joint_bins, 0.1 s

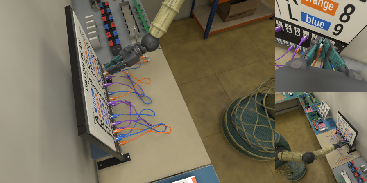R joints 134 46 14 96 -10 28 143, 957 -515 1041, 95 -6 -30, -6 -100 0, 13. Torso joints 620. Base. Camera 981 39 1757, -11 -46 -88, -89 43 -12

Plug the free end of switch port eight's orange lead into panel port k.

128 128 128 127 128 128 128 0 128 128 128 128
